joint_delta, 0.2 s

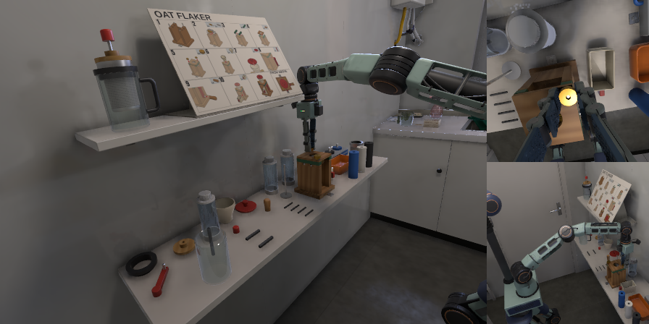R joints -16 65 -62 48 53 89 151, 685 -59 180, 0 1 -100, 6 -100 -1, 23. Torso joints 355. Base. Camera 136 790 480, 71 -62 -33, -68 -73 -11

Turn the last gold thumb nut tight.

R499499500500500502500495 B500500500
